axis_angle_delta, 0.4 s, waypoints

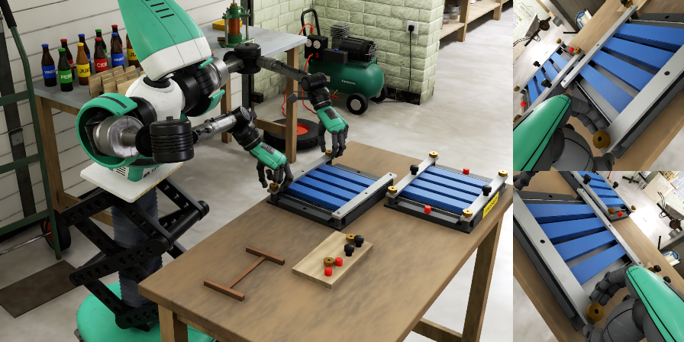R 439 40 59, 0 1 -100, 98 20 0, 35, tips 15 22 124, 24 72 125, 7 71 125, -10 40 65, -21 39 59. L 500 319 58, -1 1 -100, -89 46 2, 34, tips 15 -22 124, 24 -72 126, 6 -71 125, -10 -40 66, -21 -39 59. Base. Camera 1131 -1456 940, -40 80 -45, 90 44 0

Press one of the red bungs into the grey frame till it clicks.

right position: 0.3 -0.9 4.0; rotation: 0.03 0.01 -1.00 0.5; gripper: 2.9; thumb: 0.0 0.3 0.0; index: 0.0 -0.3 0.0; middle: 0.0 -0.3 0.0; ring: 0.0 0.0 0.0; little: 0.1 -0.1 0.1
left position: 0.2 -1.2 4.2; rotation: -0.04 -0.04 -1.00 0.5; gripper: 1.7; thumb: 0.1 -1.4 -0.3; index: -0.1 0.8 -0.2; middle: 0.0 0.8 -0.2; ring: 0.0 0.0 -0.2; little: 0.0 0.0 -0.2
base: 0.0 0.0 0.0
